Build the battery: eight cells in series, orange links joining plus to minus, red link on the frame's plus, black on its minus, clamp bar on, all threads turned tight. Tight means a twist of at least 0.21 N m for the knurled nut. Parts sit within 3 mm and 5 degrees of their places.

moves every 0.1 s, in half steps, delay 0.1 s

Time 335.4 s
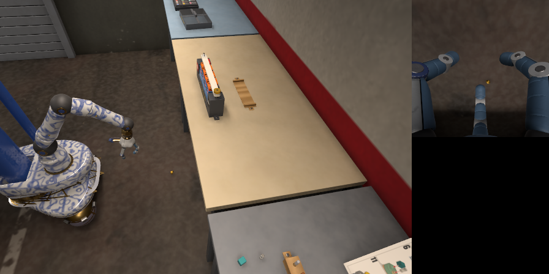C548 R385801481482598496531510595064t500459647i534520647m466520647e338684464

R527606500503502490500t500502500m501499500
R527608500502500488500t500507499i495497499m505497499
R529608502502500488500t500502500i501500500m499500500
R529606500502500488500t500501500i501501500m499501500
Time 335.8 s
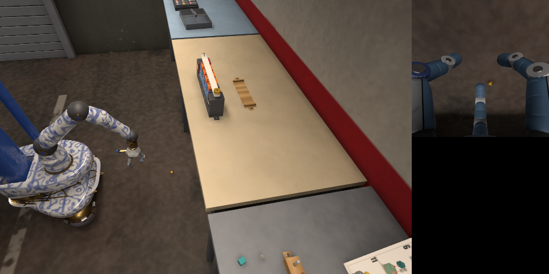C548 R392825481488599497532507595055t500462646i530517646m470517646e351696466

R527606500502500488500
R527604500503502489500
R527600500503502490500
R523586501500500492500
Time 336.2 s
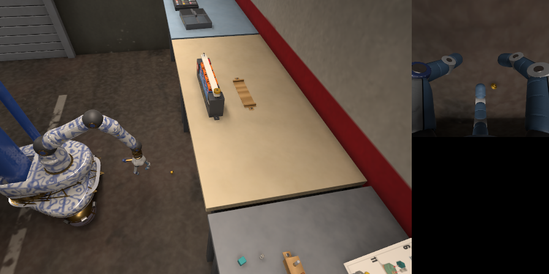C548 R398849480495600498533503594059t500462647i532519646m468519647e362713469

R518568501500500492500
R513546500
R507526498501500496500
R504512499
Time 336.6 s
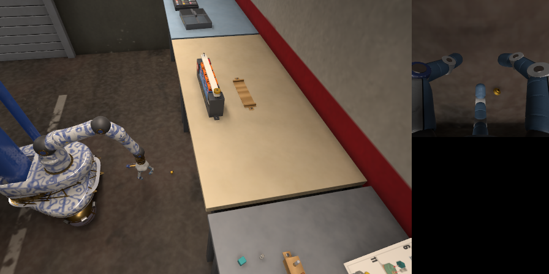C548 R401862481499600498533502595059t500462647i532519646m468519647e368726471

hold
hold
hold
B502501500
B509503500
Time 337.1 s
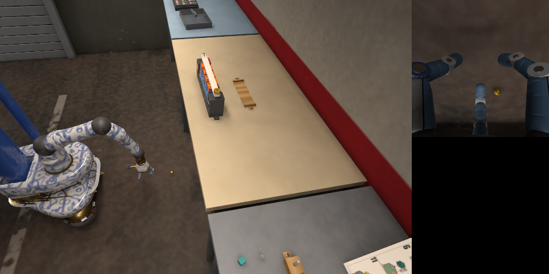C548 R402863480500600499532501595059t500462647i532519646m468519647e368727471

B518506500
B527509499
B534512499
B539514499
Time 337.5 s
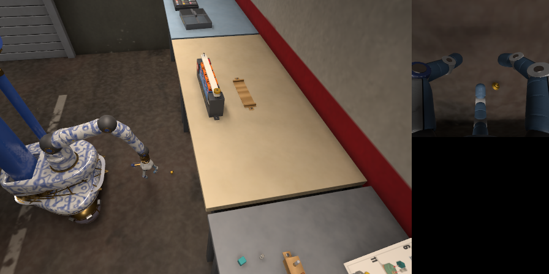C548 R410863485500600499533501595059t500462647i532519646m468519647e375727474

B543515499
B545516499
B545516499
B542515500
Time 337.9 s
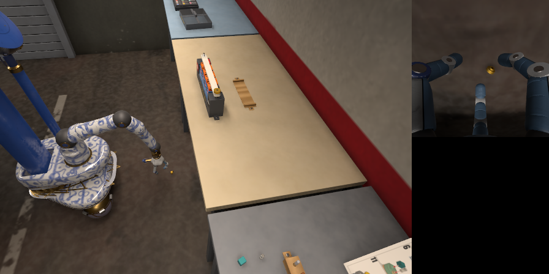C548 R428863495500600499533501594059t500462647i532519646m468519647e392727484

B539513500
B533511499
B525509499
B516506500
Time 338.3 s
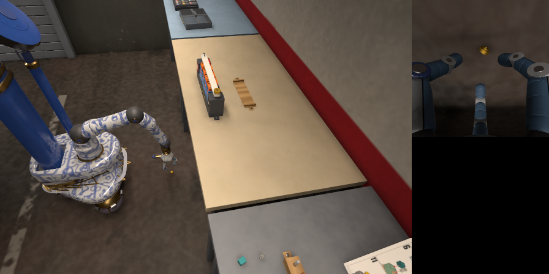C548 R443863503500600499533501594059t500462647i532519646m468519647e408727493

B507502500
hold
hold
hold
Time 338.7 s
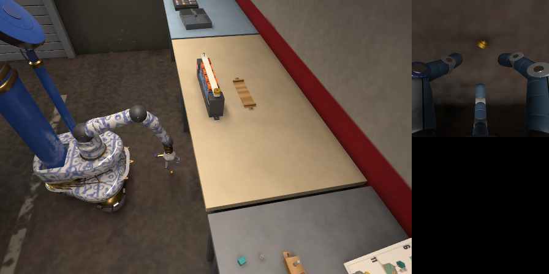C548 R445863504500600499533501594059t500462647i532519646m468519647e412727495

hold
R500510500500502500500
R498522501500508500500
R494538505500522500500
R489550507500536500500
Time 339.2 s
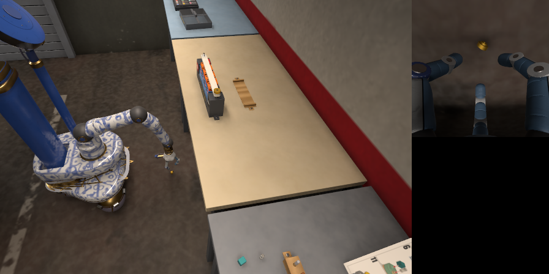C548 R445865504499600499536501593059t500462647i532519646m468519647e412729495

R484558510500548500500
R482558511500554500500
R485556508500544500500
R492556506499532498500
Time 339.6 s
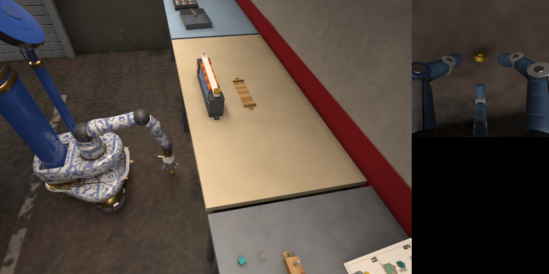C548 R442877507499600499565502576059t500462647i532519646m468519647e414739501

R495550503499516498500
R500540500
R502530499
R500518500
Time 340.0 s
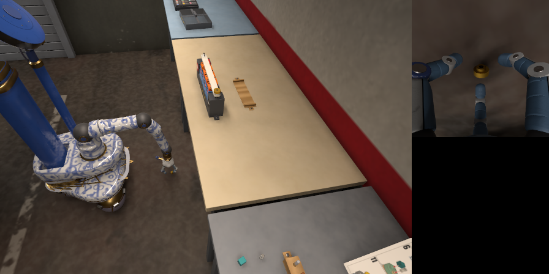C548 R441889507500600498575502566059t500462647i532519646m468519647e414749503

R495510503
R491502503
R489498503
R491498503
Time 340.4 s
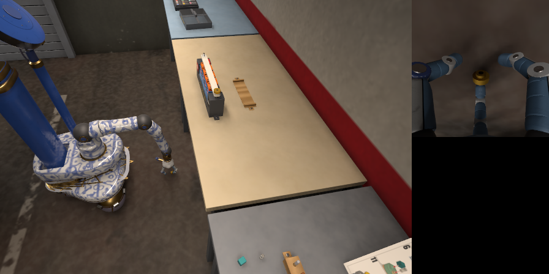C548 R440891508500600498575501566059t500462647i532519646m468519647e414752504

R491500503
R491500503
R491500503
R491500503
